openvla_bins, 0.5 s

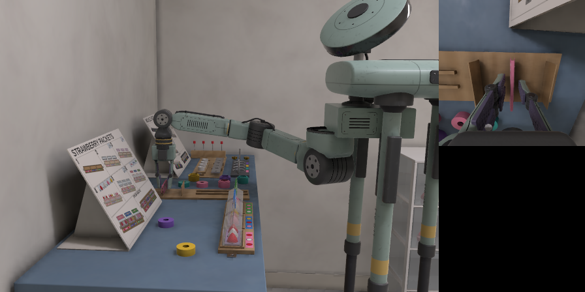R -208 141 1587, 0 99 16, -100 -1 1, 26. Base. Camera 447, 1 -99 -16

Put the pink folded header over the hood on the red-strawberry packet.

128 128 128 128 128 128 0 128 128 128
